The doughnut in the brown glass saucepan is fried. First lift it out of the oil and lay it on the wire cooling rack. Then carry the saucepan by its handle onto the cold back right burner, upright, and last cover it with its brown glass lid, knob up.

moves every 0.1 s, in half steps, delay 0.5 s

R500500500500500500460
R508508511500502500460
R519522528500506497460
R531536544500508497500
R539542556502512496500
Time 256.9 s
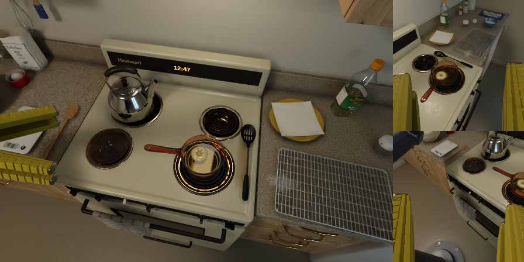C556 R483593230447550568584521550110e569630178 L437592305589537527534487407110e334634318

R543548562502514496460
R546552566502514496460
R549554571502514496469e492542489
R549554571501516494500e491538494
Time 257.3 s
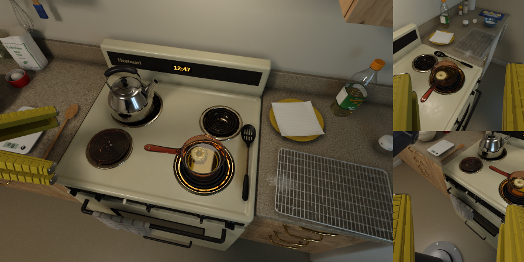C556 R487598235450551570586520547105e569634175 L437592305589537527534487407110e334634318

R546554570501516494500
R548554569503516493500
R549554571504516495500
R549554571502516496500
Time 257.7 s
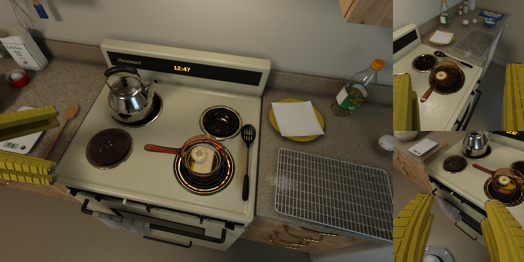C556 R497609250458551575590517539054e568643171 L437592305589537527534487407110e334634318

R548554569501516494500
R548552569503514493500
R546552570504514495500
R548554572502516496500e478536520
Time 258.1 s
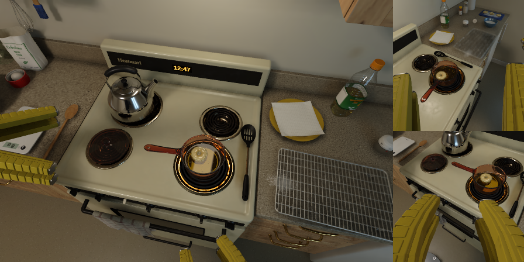C556 R507621265468552579595513529051e566650171 L437592305589537527534487407110e334634318

R549554571502516496500
R548554569501516494500
R548552569503516493500
R546552570504516495500
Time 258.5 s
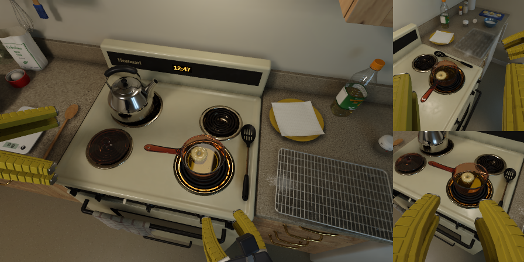C556 R517633281478552583598510520051e563656173 L437592305589537527534487407110e334634318

R546554570502516496500
R548554569502516496500
R546552570504514495500
R546552570503514493500
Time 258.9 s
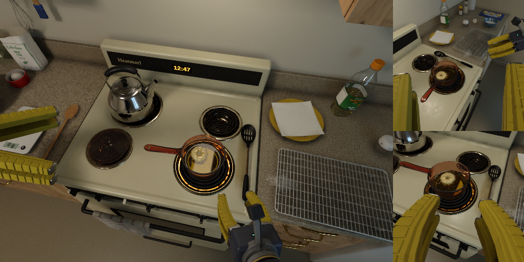C556 R528645296489552585599506509051e558662178 L437592305589537527534487407110e334634318

R544554570504516495500
R538556571507514495493
R529560570509512496500
R523562572512512496500
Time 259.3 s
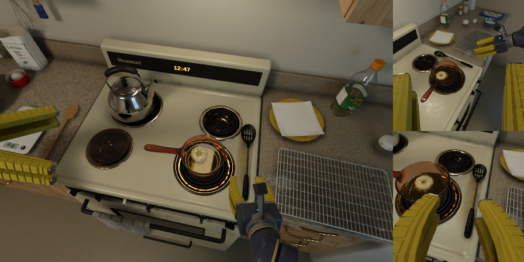C556 R538657311499551586600503499051e552667185 L437592305589537527534487407110e334634318

R516560565513510498500
R512554555512508499500
R508540543509508499500e463514528
R503526529508506497500e477506519
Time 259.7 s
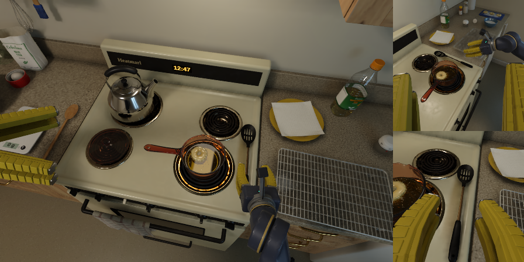C556 R547669327509548587599500490051e543672194 L437592305589537527534487407110e334634318

R501514516
hold
R501500502
hold
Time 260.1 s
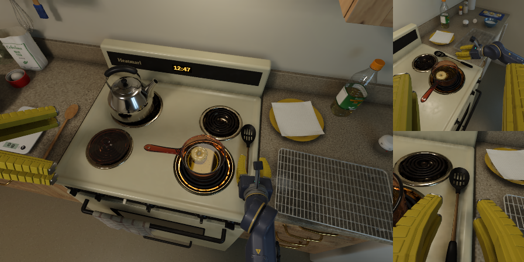C556 R550681339514541590599500484045e533676202 L437592305589537527534487407110e334634318

hold
hold
R500510507503500498479
R501522516504500495500
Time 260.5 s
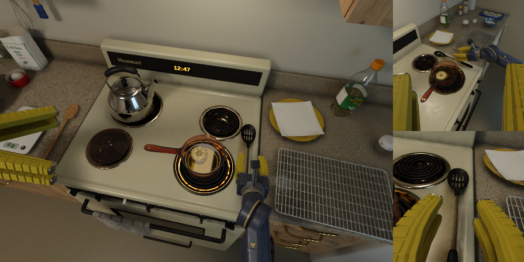C556 R550683341516539591599500483045e532677203 L437592305589537527534487407110e334634318

R500532522505500494500
R500534522507500493500
R501538519504500492500
R501534516503500493500
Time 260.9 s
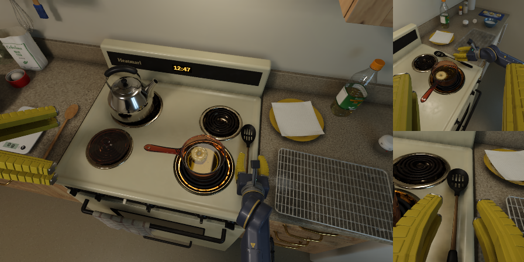C556 R550684342516538591599499483045e531677203 L437592305589537527534487407110e334634318

R501528512502500496500
R501520509502500499500
R501512504
R501508502
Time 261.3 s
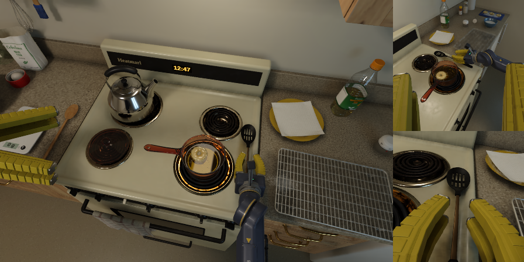C556 R550691346518534592598495483025e526679207 L437592305589537527534487407110e334634318

hold
hold
hold
R500502500500500500474
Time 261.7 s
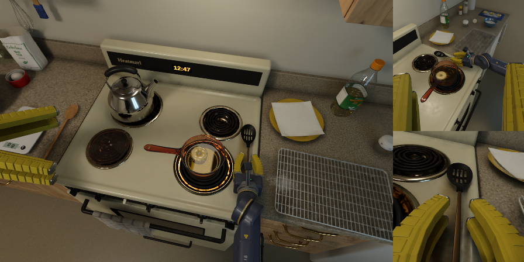C556 R550696348518533593598493483025e524679209 L437592305589537527534487407110e334634318

hold
hold
hold
hold
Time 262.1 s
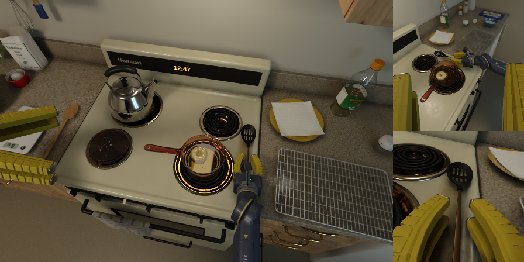C556 R550696348518533593598493483025e524679209 L437592305589537527534487407110e334634318

hold
hold
hold
R500486500
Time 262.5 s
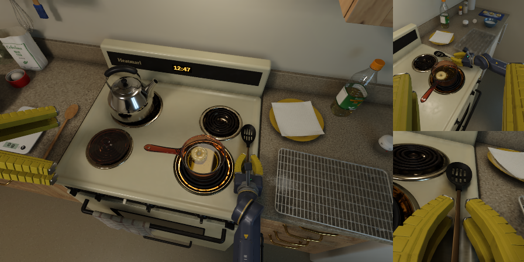C556 R551696348518532593598493483006e524679209 L437592305589537527534487407110e334634318

R500468500
R499448498500498500500
R499436491497496502500
R497426482495492506500
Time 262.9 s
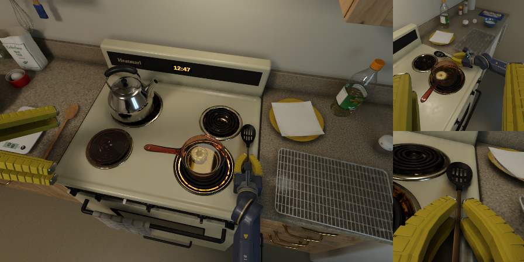C556 R551696348518533593598493483005e524679209 L437592305589537527534487407110e334634318

R496420476493488507500
R490418468489484505500
R487422460485482506500
R479430456479480505500
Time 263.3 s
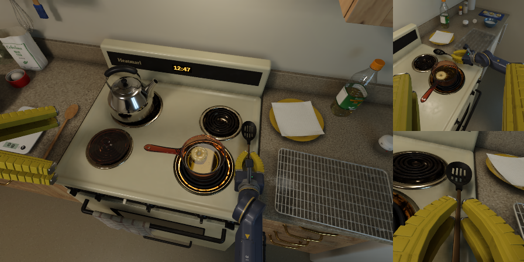C556 R550686347517534593599493484004e527676208 L437592305589537527534487407110e334634318

R472436453475480503500
R465446454473480499500
R460452453472480498500
R456456455471480496500
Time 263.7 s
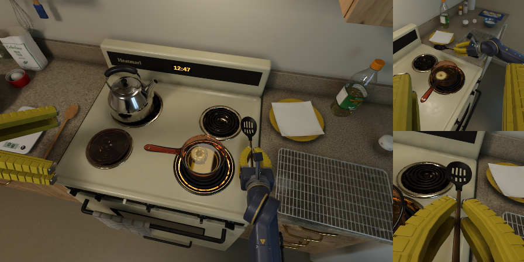C556 R549669340507541591600497494004e540667203 L437592305589537527533487407110e334634318

R456458458468480496500
R455458460468480496500
R453460464469480495500
R451462468469480495500
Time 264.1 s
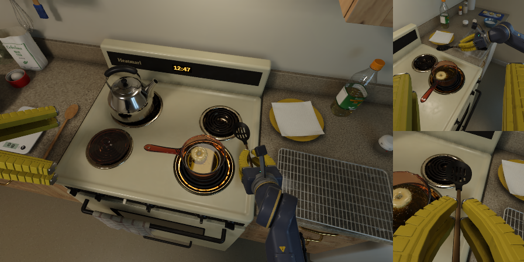C556 R541657330495558582600497508004e551652201 L437592305589537527533487407110e334634318

R449464472468480496500
R453470482468484496500
R460476491469486495500
R468486500473490492500
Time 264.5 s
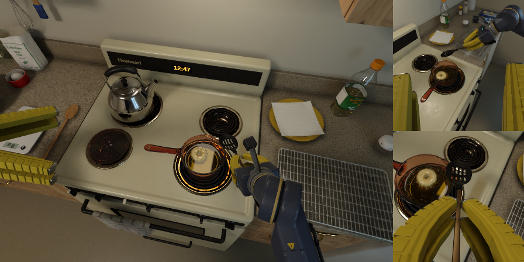C556 R532648321487574566597496523004e555634203 L437592305589537527534487407110e334634318

R477492506477494492500
R487498509484498494500
R494500509491500497500
R499502506494500499500
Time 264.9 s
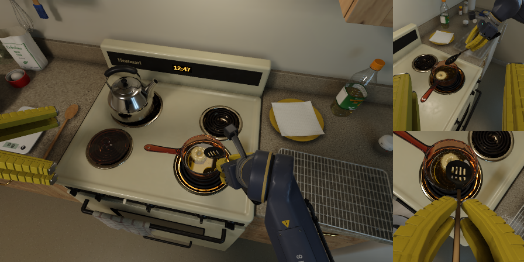C556 R522642317483588545593499536004e551618211 L437592305589537527534487407110e334634318

R500500503499500498500
hold
hold
R500512503497500500500
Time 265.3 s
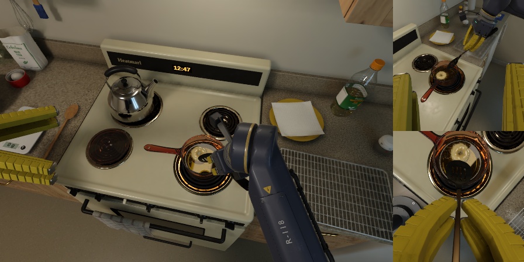C556 R518641319486593533592500538004e544609218 L437592305589537527534487407110e334634318

R498526504
R496538508496500498500
R497544507495500496500
R497546507496500498500
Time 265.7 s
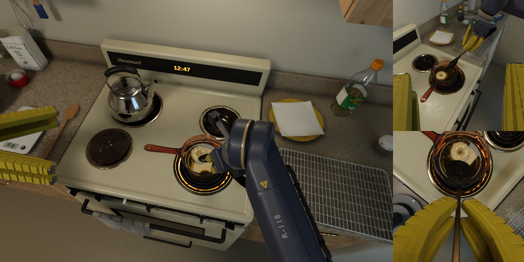C556 R518642319487594532592500538004e544609219 L437592305589537527534487407110e334634318

R497542507
R498538504
R498538501504500502500
R502536499511500505500e518554480
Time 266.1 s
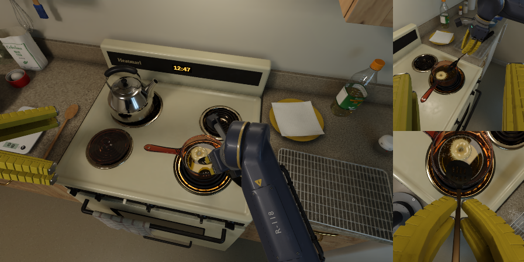C556 R518649320488595529592500538004e542612221 L437592305589537527534487407110e334634318

R502534496520500508500e528566466
R502534496524500510500e532574455
R502532496528500512500
R501530502528500512500
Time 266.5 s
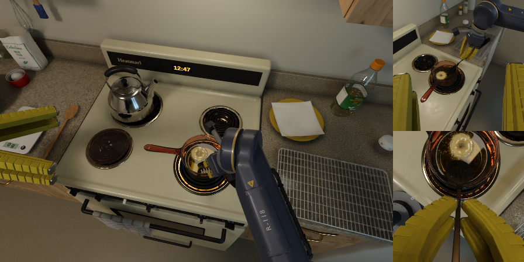C556 R517658321488595529592500538004e542618221 L436592305589537527534487407110e334634318

R501528504525500512500
R499526508521500510500
R497524509519500506500
R496520512516500506500
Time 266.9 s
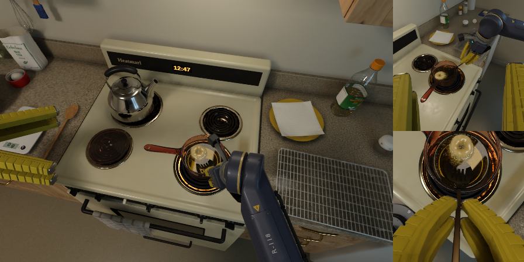C556 R517665321482587545592500538004e548633212 L437592305589537527533487407110e334634318

R496516515513500505500
R496512512511500505500
R497510509511500505500
R498508504512500504500
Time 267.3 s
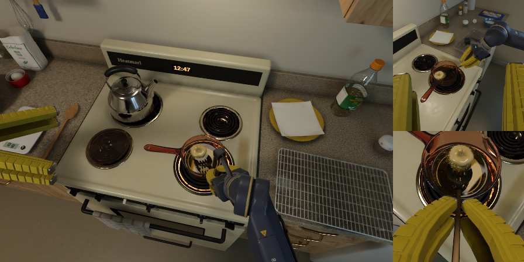C556 R517671322476577559592500538004e549647206 L437592305589537527534487407110e334634318

R500506497513500505500
R503504493520500508500
R505504489524500510500
R505506489525500512500
